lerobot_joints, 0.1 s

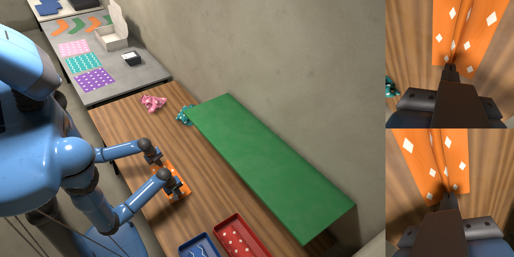R joints -15 -3 104 -5 -82 -76, 479 -129 48, 33 0 -94, 94 1 33, 3. L joints -20 -1 102 -6 -83 -70, 480 95 48, 33 0 -94, -94 0 -33, 3. Torso joints 735. Base. Camera 118 -825 1348, 38 59 -72, 85 -52 2
{"right_j1.pos": -14.8, "right_j2.pos": -3.0, "right_j3.pos": 104.0, "right_j4.pos": -4.8, "right_j5.pos": -82.4, "right_j6.pos": -76.0, "right_grip.pos": 3, "left_j1.pos": -20.1, "left_j2.pos": -1.3, "left_j3.pos": 102.2, "left_j4.pos": -6.3, "left_j5.pos": -82.8, "left_j6.pos": -70.0, "left_grip.pos": 3, "t1.pos": 734.7, "forward.pos": 0.0, "left.pos": 0.0, "turn_left.pos": 0.0}

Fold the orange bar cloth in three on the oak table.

{"right_j1.pos": -14.6, "right_j2.pos": -2.6, "right_j3.pos": 100.9, "right_j4.pos": -5.0, "right_j5.pos": -78.9, "right_j6.pos": -75.9, "right_grip.pos": 5, "left_j1.pos": -20.0, "left_j2.pos": -0.9, "left_j3.pos": 99.0, "left_j4.pos": -6.6, "left_j5.pos": -79.4, "left_j6.pos": -69.5, "left_grip.pos": 5, "t1.pos": 734.7, "forward.pos": -0.1, "left.pos": 0.0, "turn_left.pos": 0.0}
